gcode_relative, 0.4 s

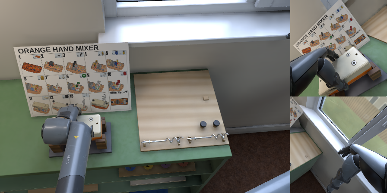R 421 -331 405, 0 0 -100, 100 0 0, 96, tips 17 -13 122, 29 106 123, 6 107 125, -18 107 121. L 581 409 132, 3 1 -100, -95 31 -2, 82, tips 16 1 124, 28 -97 125, 6 -98 125, -14 -43 57. Camera 104 381 1011, 48 -24 -84, -41 -91 4

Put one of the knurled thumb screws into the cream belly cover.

T1 G91 G1 X-0.1 Y-0.1 Z0.0
T2 G91 G1 X-3.4 Y-10.2 Z26.2 A0.0 B0.0 C1.8 S85.3
T2 M100 (thumb) 0.9 0.9 0.0
T2 M100 (ring) 0.1 1.6 6.5
